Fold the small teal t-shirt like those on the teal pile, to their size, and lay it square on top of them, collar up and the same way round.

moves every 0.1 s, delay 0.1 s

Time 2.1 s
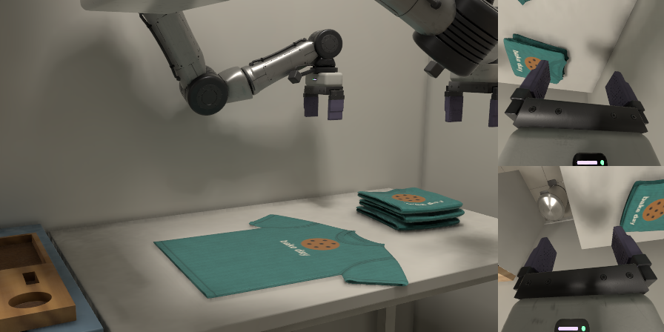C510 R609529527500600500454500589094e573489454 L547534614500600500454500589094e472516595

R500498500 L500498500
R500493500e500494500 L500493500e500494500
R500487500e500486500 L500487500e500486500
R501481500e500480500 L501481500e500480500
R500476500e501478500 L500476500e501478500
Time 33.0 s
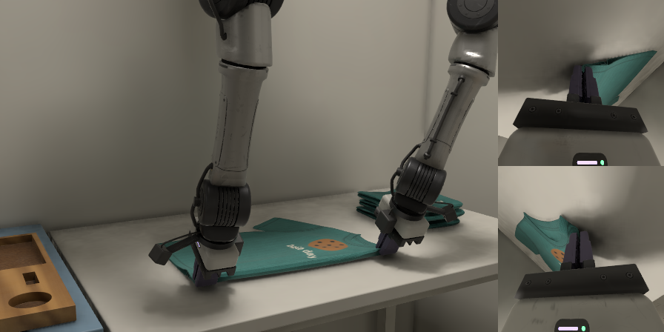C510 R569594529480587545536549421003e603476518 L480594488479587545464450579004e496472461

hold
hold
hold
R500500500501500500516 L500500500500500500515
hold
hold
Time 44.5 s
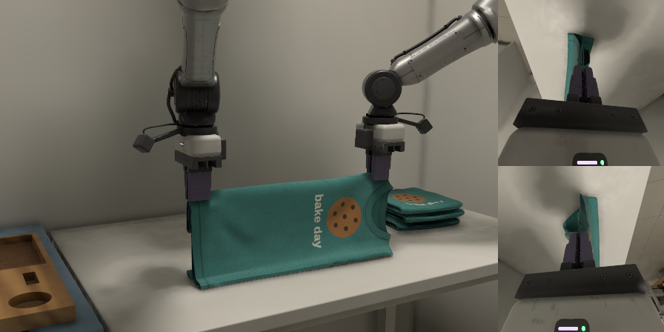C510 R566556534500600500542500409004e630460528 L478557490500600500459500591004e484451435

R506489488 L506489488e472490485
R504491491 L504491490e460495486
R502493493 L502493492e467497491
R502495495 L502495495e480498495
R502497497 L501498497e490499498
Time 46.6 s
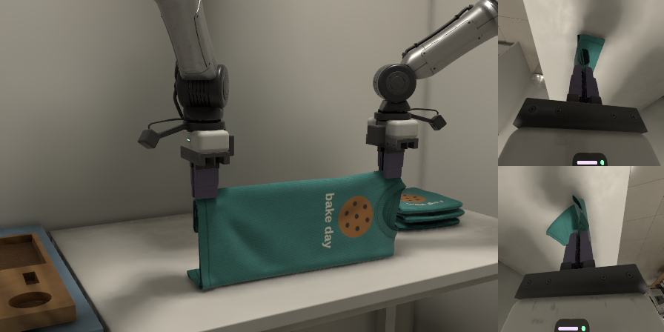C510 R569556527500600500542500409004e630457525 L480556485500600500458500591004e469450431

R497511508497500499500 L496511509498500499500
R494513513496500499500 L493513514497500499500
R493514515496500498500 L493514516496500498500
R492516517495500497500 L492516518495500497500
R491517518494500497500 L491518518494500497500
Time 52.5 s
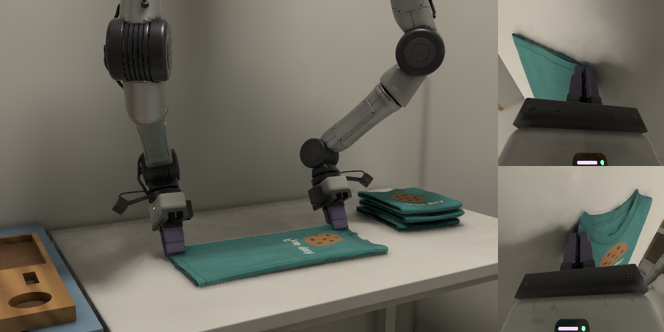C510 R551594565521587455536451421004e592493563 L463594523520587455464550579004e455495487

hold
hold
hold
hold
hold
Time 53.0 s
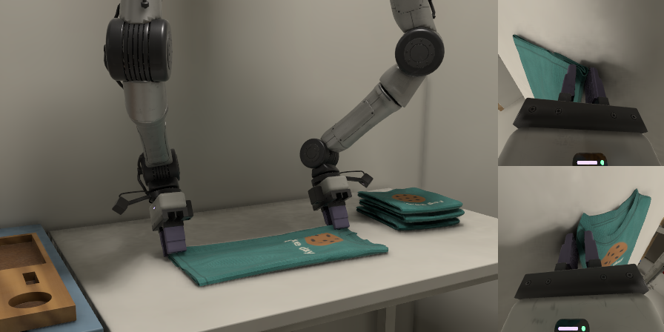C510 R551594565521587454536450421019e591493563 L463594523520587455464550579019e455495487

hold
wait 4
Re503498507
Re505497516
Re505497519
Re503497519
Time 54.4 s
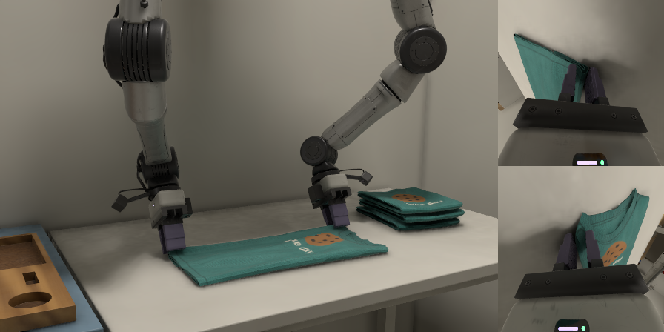C510 R551592566521587455536450421019e595491573 L462592524520587455464550579019e454495487

R497487507 L497487507
R498484503501502500500 L496484509501502499500
R501479490503507499500 L497479514502507499500
R504477476504511499500 L499476517504511499500
R504481471504513499500 L503481518504513498500e497500501
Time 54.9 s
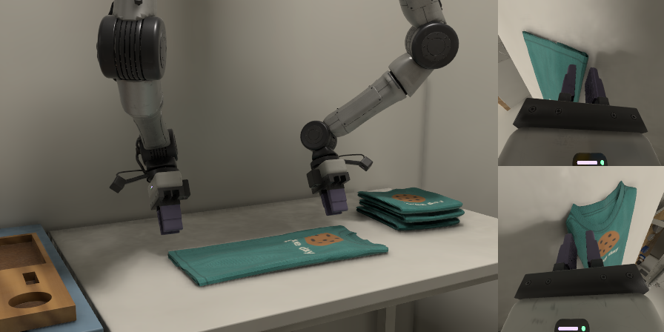C510 R551582563517588456528453416019e604488570 L461581531517588456472547584019e452494484

R501486471505514498500 L504486519504514498500e499501505
R499489471505514498500 L505489520505514498500
R498491471504513498500 L507492517505513498500
R497493472504513498500 L510494515505513498500
R495495473505513498500 L512494515505513498500
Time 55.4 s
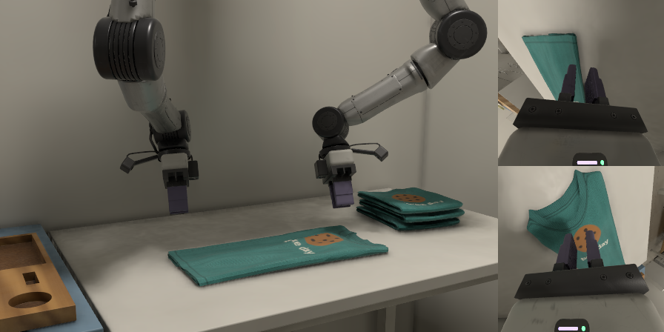C510 R550576548510591460504460408019e611484557 L465576541510591461497540592019e451495487

R494496473505513499500 L513495513504513499500
R492496474505513499500 L515496511504513499500
R492497475505513498500 L517497511505513498500
R490498475504514498500 L517498510505513498500
R490498477504513498500 L518499508505513498500
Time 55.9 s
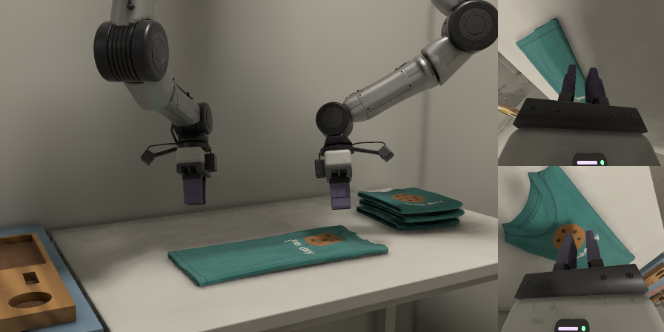C510 R546574533504594467479469408019e610482542 L473574547503594467521531593019e451495491

R490498479505513498500 L520499506505513498500
R488499480505513499500 L521499504505513498500
R488500481505513499500 L521499503504513498500
R488500484505513498500 L521500503505514498500
R488500485504513498500 L521501501505514498500
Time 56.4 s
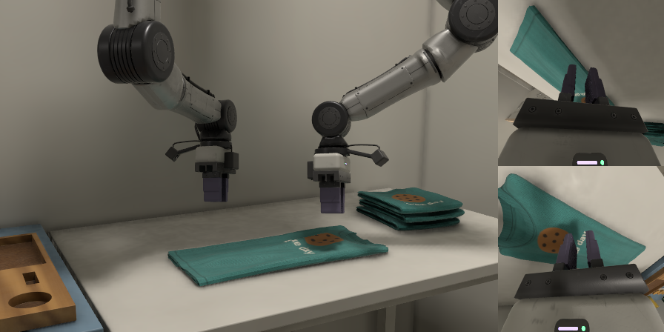C510 R540573523500597476455478413019e605480527 L485573549500597476545522586019e453496493

R487501486505513498500 L521501499504513498500
R488501488505513498500 L521501498504513498500e507500499
R489501489505514499500e488497484 L520501497505513498500
R489501490505514499500 L521501496505513498500
R489501492505513498500 L520501497505513498500
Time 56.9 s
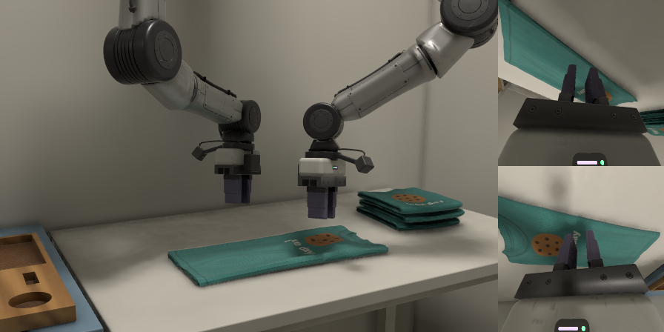C510 R533574516497599485433487426019e598478516 L496574548498599485567513574019e455496493

R489501493504513498500 L518501496505513498500
R490501493504513498500 L518501495505513498500
R490501495505513498500 L517502494505513498500
R491501495505513498500 L516502494505513498500
R491502497505513499500 L515501494504513499500
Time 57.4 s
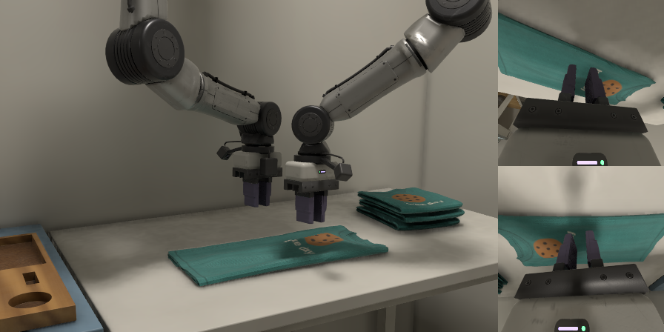C510 R528575513499600494417496445019e589475506 L506575545499600495583504555019e456496492

R492501498505513499500 L514501495504513499500
R494501499504512498500 L513501496504512498500
R496501499 L506501497
hold
R500500500501500500500
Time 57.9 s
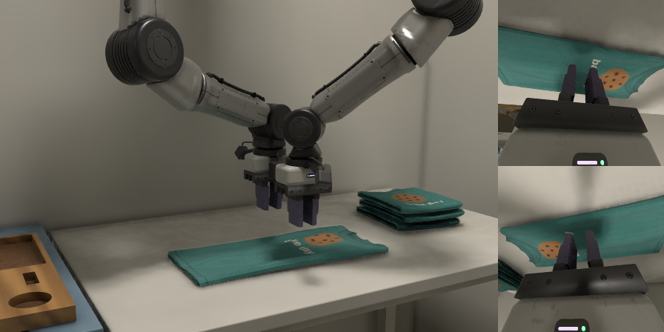C510 R525575512500600500409500458019e583473501 L510575543500600500591500542019e456496493

hold
hold
R500506501500500500540 L500506500500500500540
R500512502500500500540 L500512501500500500540
R500515502500500500540 L500515501500500500540
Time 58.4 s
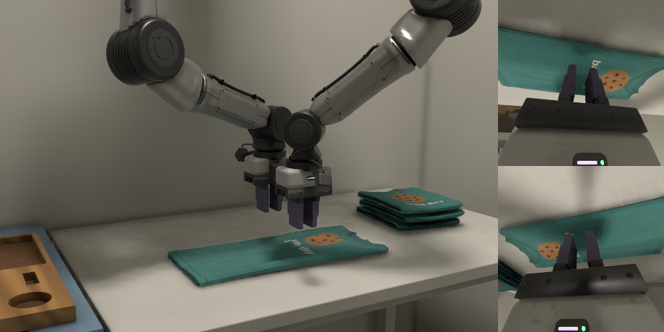C510 R525578512500600500409500458019e582474502 L510578543500600500591500542019e456496494

R500515502500499500540 L500515501500500500540
R500514501500499500537 L499514500500500500540
R499514501 L498514501500499500533
R499515501 L499514501
R500515501 L500514501
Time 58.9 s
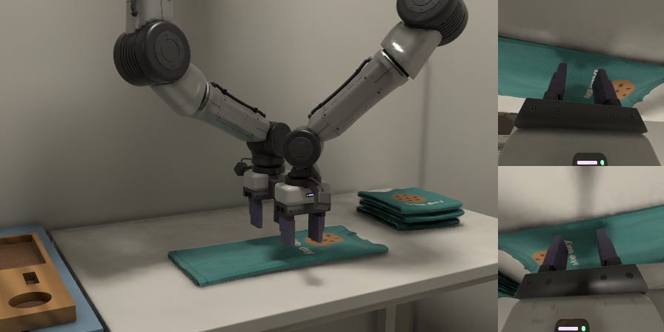C510 R524586513500600501409500458059e578478506 L510586544500600500591500543054e459497497

R500514501 L500514500
R500513501499499500500 L499514500
R499513501 L499513500
R500511500500500500500 L500511501
R500509500 L500509500
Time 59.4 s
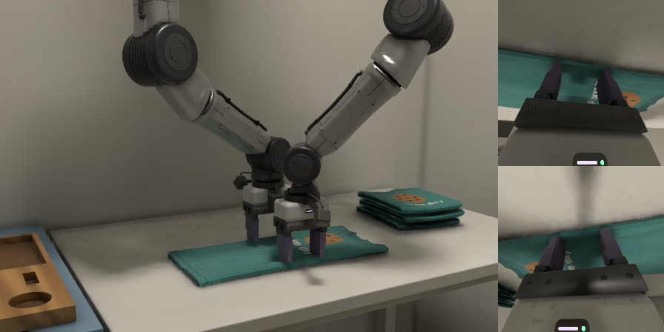C510 R524593514500600500410500457060e573482510 L510593544500600500590500543060e461497501

R501507500 L500507500
R500505501 L500505500
R500503500 L500504499
hold
hold
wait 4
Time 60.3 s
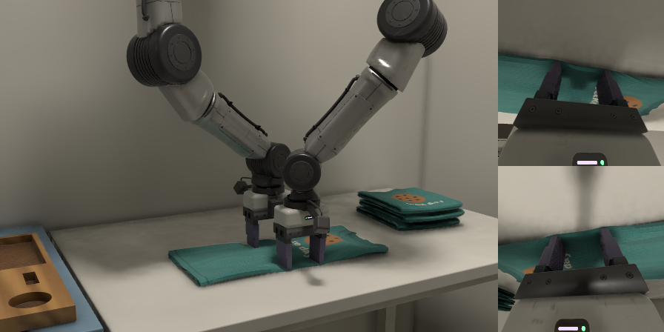C510 R524595513500600500410500457060e572482511 L510595544500600500590500543060e462497502

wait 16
R500502500500500500497 L500503500500500500497
hold
hold
L499503499500500500496
R501502500500500500497
L499503499500500500497
R501502500500500500497
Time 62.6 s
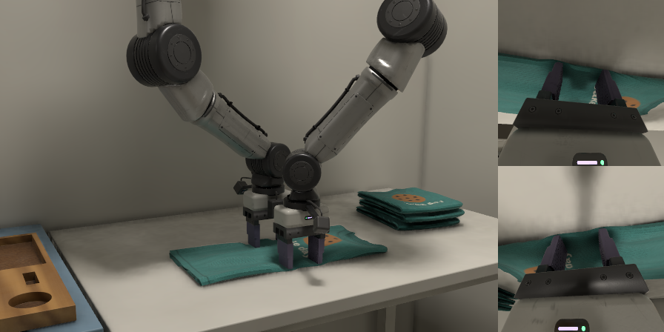C510 R524595513500600501410500457054e572482511 L510595544500600500590500543053e462497502

L499503499500500500497
R501502500499500500497
L499503499500500500497
R500502501500500500497
L499503499500500500497
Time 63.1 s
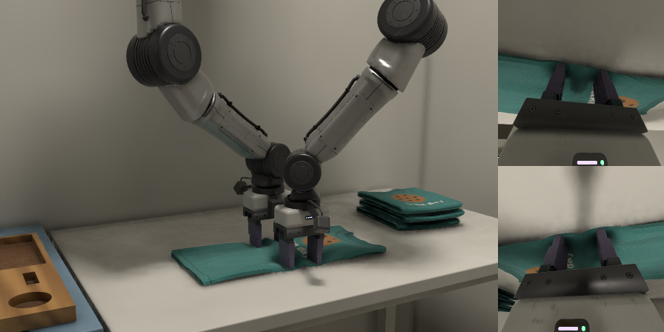C510 R524595514500600500410500457046e572482511 L510595544500600500590500543048e462497502

R500502500500500500497
L499503499500500501497
R501502500500500500497
L499503499500500500497
R500502500500500500497
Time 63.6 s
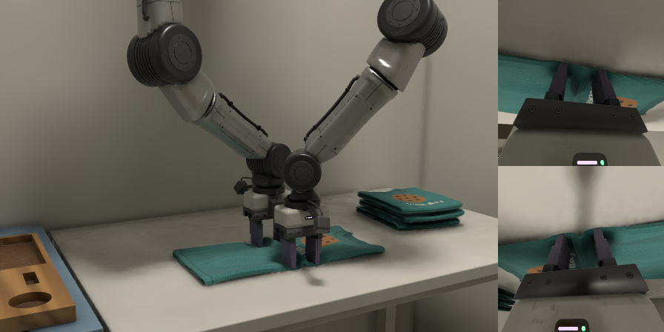C510 R524595514500600500410500457041e572482511 L510595544500600500590500543040e462497502

L499503499500500500497
R500502500500500500497
L499503499500500500497
R501502500499500500497
L499503499500500500497
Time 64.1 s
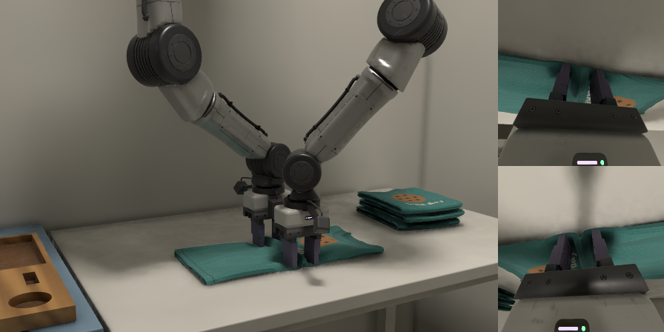C510 R524595513500600500410500457033e572482511 L510595544500600500590500543035e462497502

R501502501500500500497
L499503499500500500497
R500502500500500500497
L499503499500500500497
R501502500500500500497
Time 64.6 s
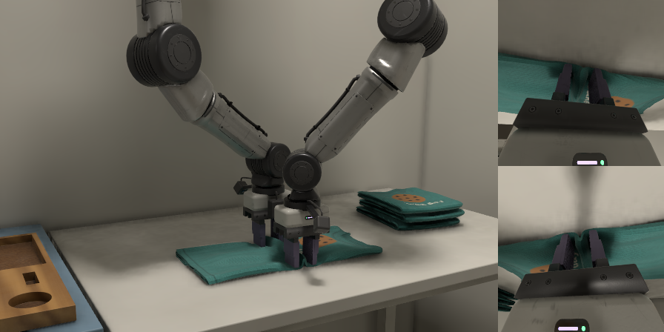C510 R524595513500600500410500457028e572482511 L510595544500600500590500543028e462497502

L499503499500500500497
R501502500500500500497
L499503499500500500497
R500502500500500499497
L499503499500500501497
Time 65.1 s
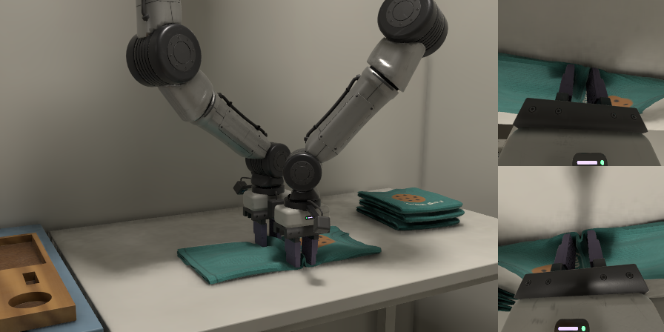C510 R524595513500600500410500457021e572482511 L510595544501600500590499543024e462497502

R500502500500500500497
L500503499500500500497
R500502500499500500497
L499503499500500500497
R501502501500500500497
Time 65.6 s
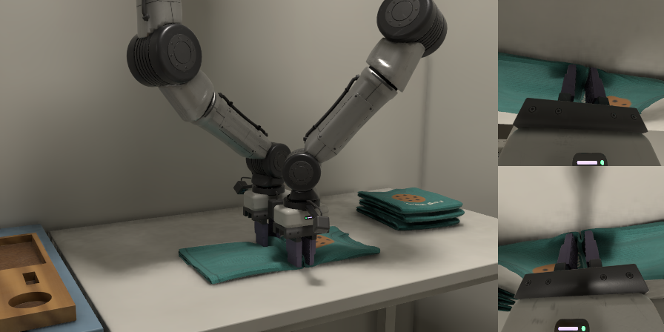C510 R524595513500600500410500457016e572482511 L510595544500600500590500543017e462497502

L499503499500500500497
R500502500500500500497
L499503499500500500497
hold
hold
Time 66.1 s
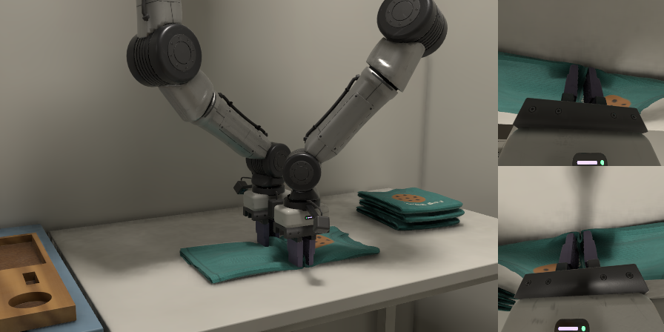C510 R524595514500600500410500457012e572482511 L510595544500600500590500543013e462497502

L499503499500500500497
hold
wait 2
R500502500500500500496 L499503499500500500496
Re502503504 L499502499
R500501500 L499501499500500500497
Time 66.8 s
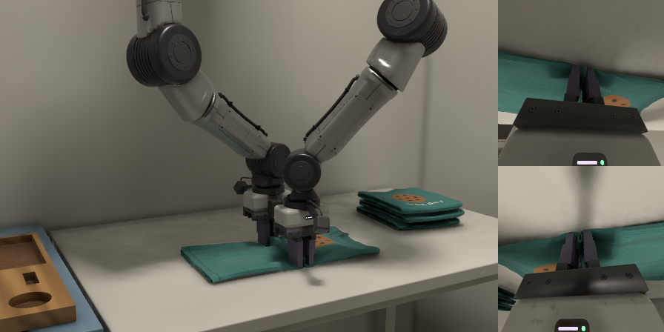C510 R524595513500600500410500457012e572483511 L510595544500600500590500543008e462497502

R501498500 L499499499
R501496500499499500497 L500496499
R501493500 L501493500
R501490500500500500500 L501490502500500500497
R502487501500500500497 L501487502
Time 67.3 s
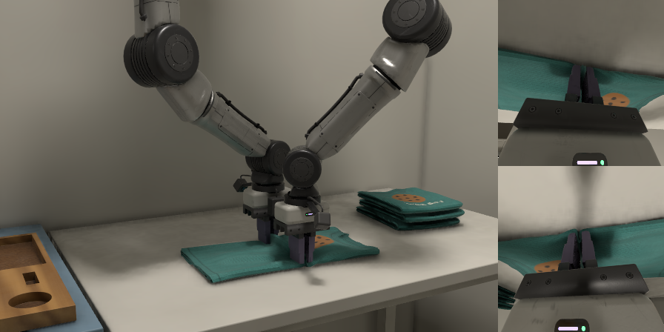C510 R525592514500600500410500457008e575481510 L510593544500600500590499543007e461497500

R504485502500500500500 L503485503
R505483504 L505483504
R506481504 L505480505e501498494
R505478505 L505478505e502498493
R506477505 L506477505e501499495
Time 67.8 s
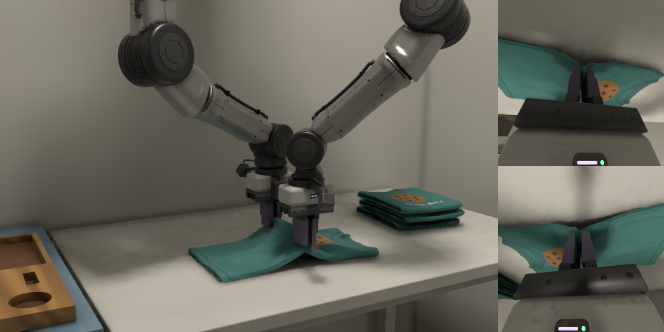C510 R527583515500600500410500457007e583476506 L512583546501600500590499543007e460496497

R507476506 L506476506
R506475506 L506475506
R506475505 L506475506
R506475505 L507475506
R507475506 L507475506
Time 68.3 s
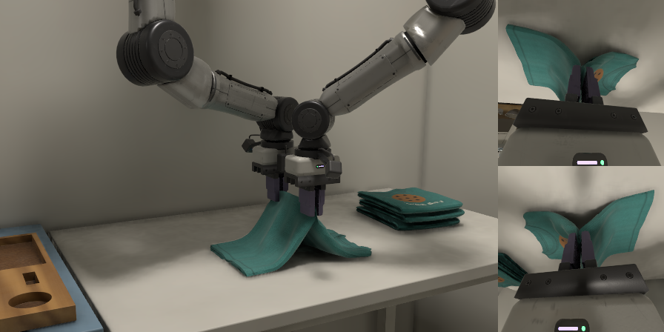C510 R530569519500600500410500457007e592470502 L515569549500600500590499543007e460496495

R507475506 L507475506
R507475506 L506475506
R506475506 L507475506
R506477505e513491498 L507476505
R506478505 L506478505
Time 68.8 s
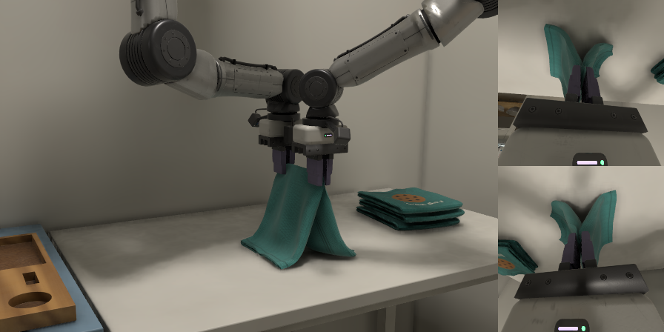C510 R534555522500600500410500457007e600464499 L519555553501600500590499543007e462496496

R505479505 L505480505
R504481504 L504481505
R503484502 L503483503e506499500
R501485501e508497504 L501485501e505499498
R500487500e510501508 L500488500
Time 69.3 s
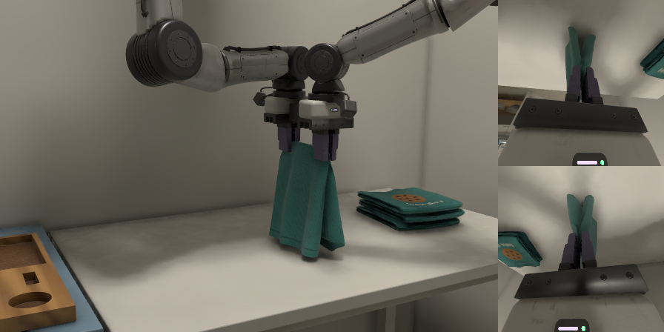C510 R536544524500600500410500457007e604460499 L521544555501600500590499543007e464496496

R500490501e509502508 L500490500
R499493500e506502506 L500492500
R500495499e505503507 L500495500
hold
L500499500
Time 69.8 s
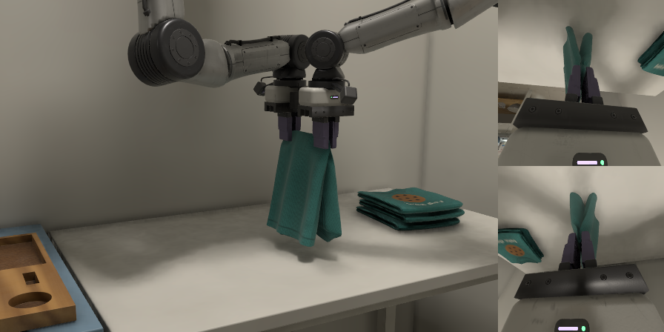C510 R536540524500600500410500457007e608461502 L521540554500600500590499543007e464496495

hold
L500500500
R500500500
hold
hold
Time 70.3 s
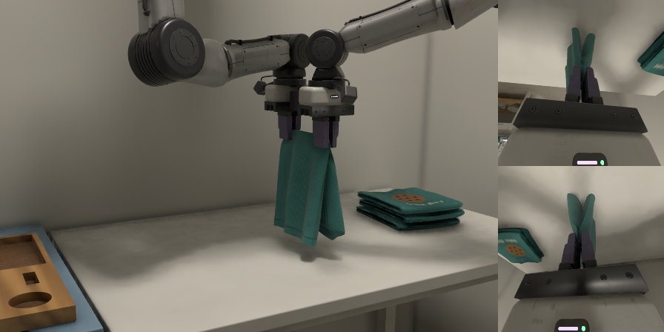C510 R536540524500600500410500457007e608461502 L521540554500600500590499543007e464496495

hold
hold
hold
hold
hold
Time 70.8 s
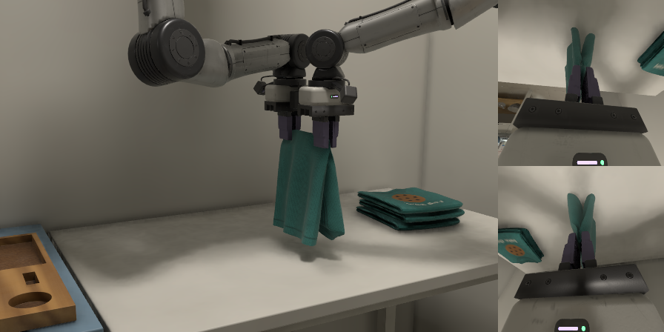C510 R536540524500600500410500457007e608461502 L521540554500600500590499543007e464496495

hold
hold
hold
hold
hold
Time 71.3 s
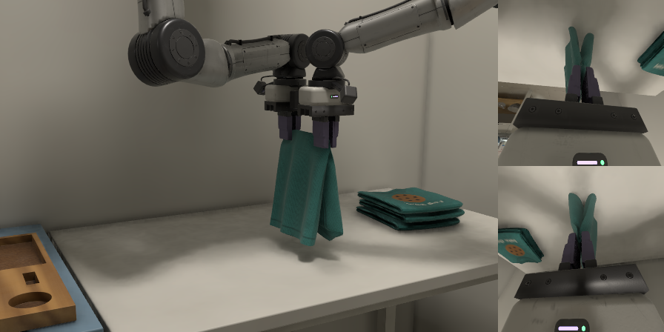C510 R536540524500600500410500457007e608461502 L521540554500600500590499543007e464496495

hold
hold
R501499505500497500500 L497499503500497500500
R501498509500494500500 L495498506500494500500
R502497513500492500500 L494497508500492500500
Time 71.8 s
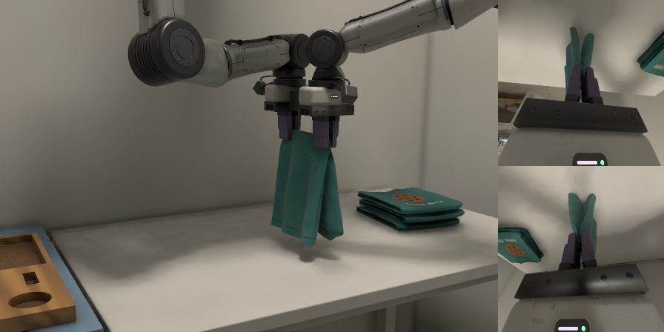C510 R536540525500600500411500454007e609462504 L520540555500600500589499546007e465496495

R502497514500491500500 L494497508500491501500
R502497515500490500500 L493497509500491501500
R502497517500490500500 L492497510500490500500
R502497518500489500500 L491496510500489500500
R502496520500488500500 L491496511500488500500
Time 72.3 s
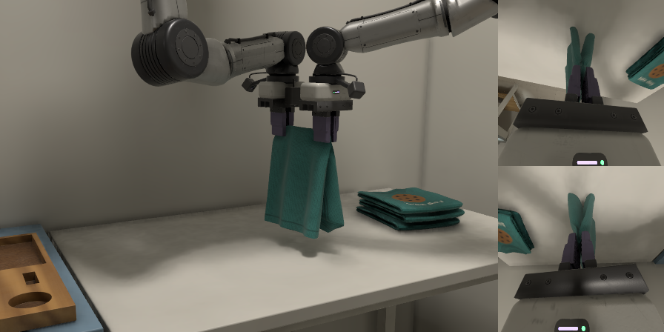C510 R537538533500600500421500439007e612466512 L517538560500600500579500561007e466496496

R503496521500487500500 L491496511500487500500
R502496523500486500500 L491496511500486500500
R502495524500486500500 L491495511500486500500
R501495525500486500500 L490495512500486500500
R501496525500485499500 L490495511500485500500
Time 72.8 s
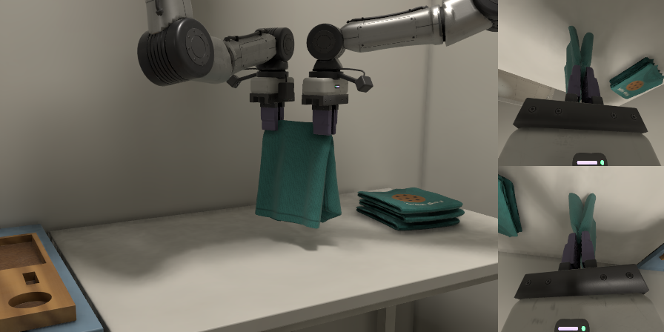C510 R538535546500600500439499421007e616472526 L512535566500600500562500579007e469496497

R500495526501484500500 L491495511500484501500e512498501
R500495527500484500500 L492495512500484501500e513498502
R501495528500485500500 L492495512500484500500e512498503
R499495529500485500500 L492495511500484500500
R499495528500484500500 L493495510500485500500
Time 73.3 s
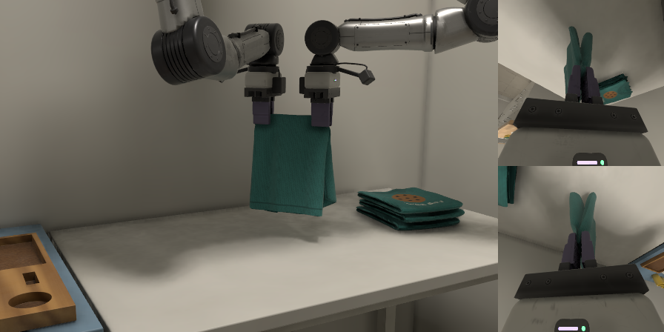C510 R539533560500600500464500407007e617477542 L507533573500600500535500594007e475495498

R498495529500484500500 L494495511500485500500
R497495528500485500500 L494495511500484500500
R497495528500485500500 L494495510500485500500
R497496527500485500500 L495495509500486500500
R497496526500486500500 L496495509500485500500
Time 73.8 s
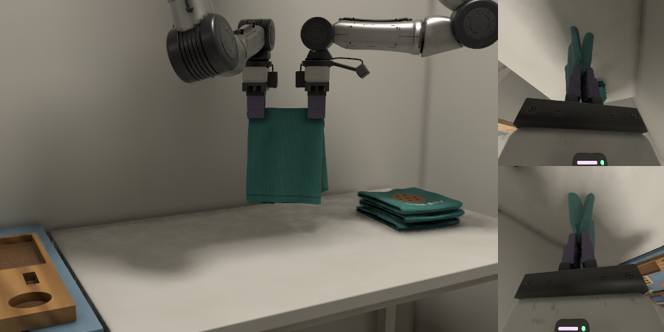C510 R537530576500600500493500400007e617480560 L503530578500600500508500600007e481494501

R496496525500486500500 L497496509500486500500e506500507
R496496524500487500500 L497496508500487500500e497502510
R495496523500488500500 L497496509500488501500e492503511
R496496521500488500500 L498496508500488500500e492503511
R496496520500489500500 L498496507500489500500e498501508
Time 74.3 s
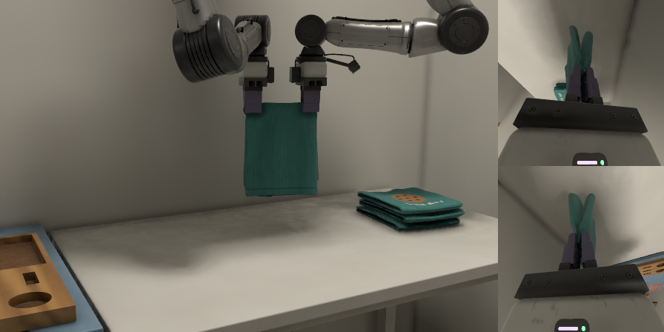C510 R535528589500600500517500402007e615480574 L502528583500600500483500598006e480494506

R496496518500490500500 L498496507500490500500e501500506
R496497516500491500500 L499497506500491500500e500500507
R496498514500492500500 L499498506500492500500e499501506
R497498512500493500500 L499498505500493500500e498501506
R499498507 L500499502500495500500e498500503
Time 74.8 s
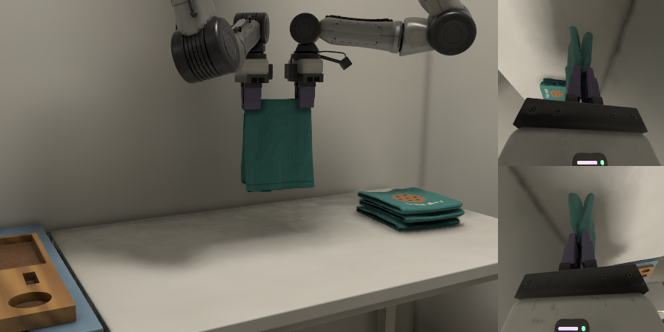C510 R533526598500600500534500406007e613480582 L501526587500600500466500594006e480495509

R499499503500498500500 Le499500501
L500500499
R500500500
hold
hold
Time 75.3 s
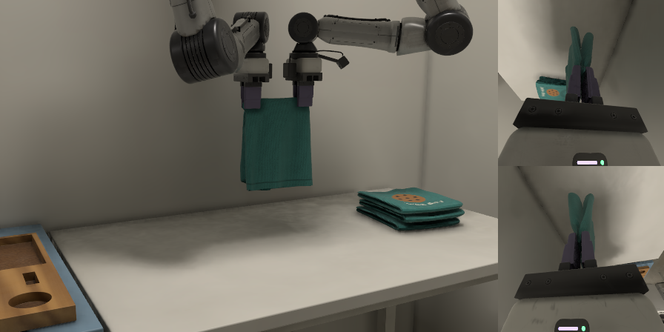C510 R533526600500600500537500407007e613480583 L501526587500600500463500593006e479495509

hold
hold
hold
hold
hold
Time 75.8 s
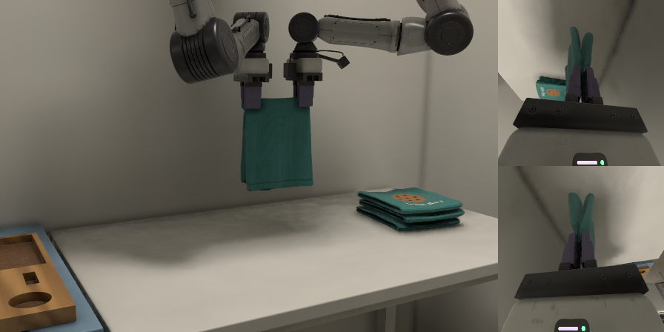C510 R533526600500600500537500407007e613480583 L501526587500600500463500593006e479495509

hold
hold
hold
hold
hold
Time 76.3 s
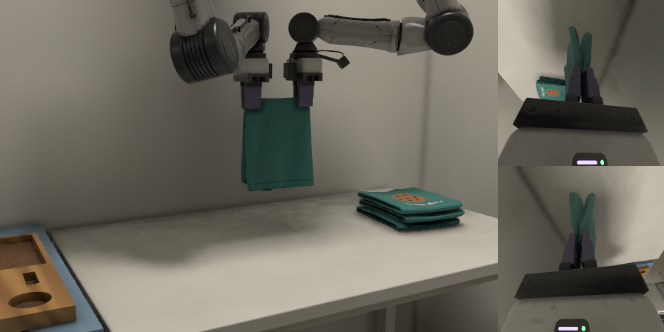C510 R533526600500600500537500407007e613480583 L501526587500600500463500593006e479495509

hold
hold
hold
hold
hold
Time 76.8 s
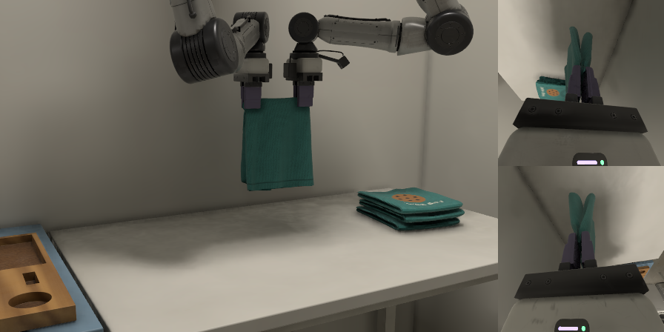C510 R533526600500600500537500407007e613480583 L501526587500600500463500593006e479495509

hold
hold
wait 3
Re496507482
R499500500e491513466
Re488514462
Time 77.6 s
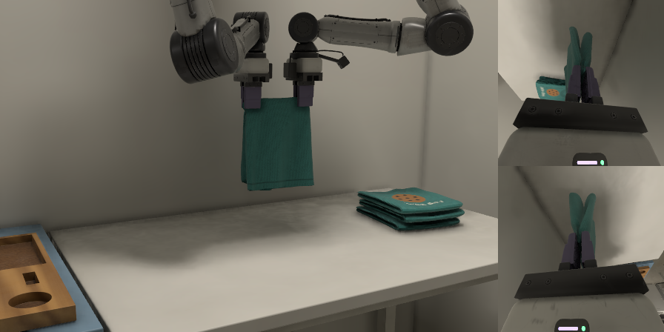C510 R533526600500600500537500407007e611483576 L501526587500600500463500593006e479495509

R500500500501500500500e486513463
Re484512463
Re482510466 L500500500
R500500500e488506479
Re496502492
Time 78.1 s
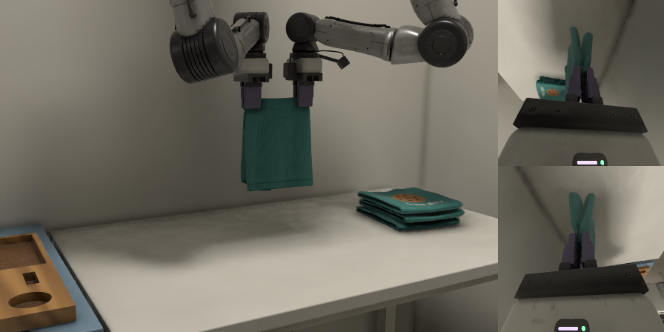C510 R533526599500600500536500407007e603488558 L501526587500600500463500593006e479495510

hold
hold
hold
hold
hold
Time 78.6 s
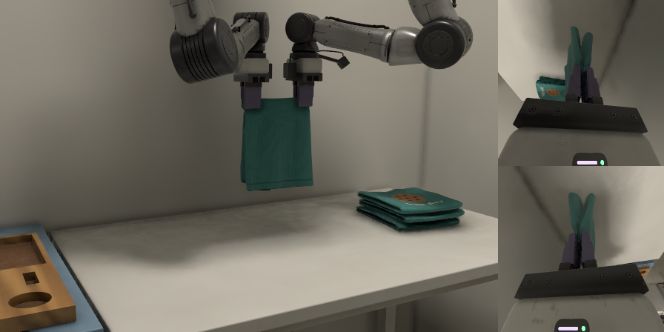C510 R533526600500600500536500407007e603488558 L501526587500600500463500593006e479495510

hold
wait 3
Le494502502
Le484504506
Le479505508
hold
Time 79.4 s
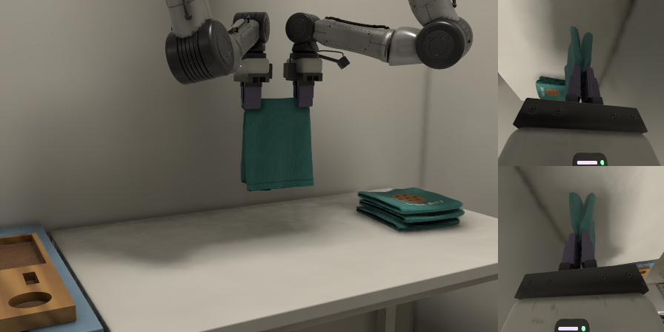C510 R533526600500600500536500407007e603489558 L501526587500600500463500593006e474496512

hold
hold
B500497501
B500488501
B501475500
